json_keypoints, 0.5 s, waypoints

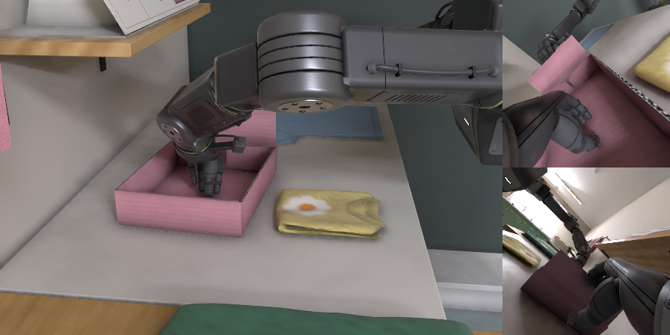R 508 -198 89, 9 69 -72, 9 72 69, 56, tips 13 5 105, 17 74 106, 3 73 106, -10 75 102, -23 76 91. L 525 15 16, 0 -6 -100, -1 100 -6, 28, tips 13 -19 105, 17 -60 105, 4 -60 105, -10 -60 103, -23 -62 91. Base. Camera 326 925 429, 13 -92 -37, -99 -14 -1
{"right": {"points": [497.5, -280.3, 176.0, 504.4, -224.9, 63.1, 511.3, -170.6, 115.8], "thumb": [12.6, 4.8, 104.6], "index": [17.3, 74.0, 105.6], "middle": [3.1, 72.6, 105.6], "ring": [-10.2, 74.5, 102.4], "little": [-22.7, 75.5, 91.3]}, "left": {"points": [525.3, 21.9, 136.3, 525.0, 39.1, 15.2, 525.7, -8.8, 17.8], "thumb": [12.8, -19.1, 104.7], "index": [17.3, -59.7, 105.4], "middle": [3.6, -59.7, 105.5], "ring": [-10.4, -59.9, 102.5], "little": [-23.3, -61.8, 91.4]}, "base": [0.0, 0.0, 0.000]}

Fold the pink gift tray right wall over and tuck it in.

{"right": {"points": [503.4, -250.8, 178.3, 509.9, -191.4, 67.4, 515.7, -138.4, 122.7], "thumb": [12.6, 4.4, 104.8], "index": [17.4, 74.5, 105.5], "middle": [2.9, 74.7, 105.8], "ring": [-10.2, 74.3, 102.4], "little": [-23.2, 76.1, 91.3]}, "left": {"points": [525.2, 23.6, 128.2, 524.9, 40.4, 6.8, 525.5, -9.3, 10.1], "thumb": [11.6, -17.2, 105.2], "middle": [3.6, -59.8, 105.4], "ring": [-10.4, -60.1, 102.4], "little": [-23.5, -62.0, 91.4]}}
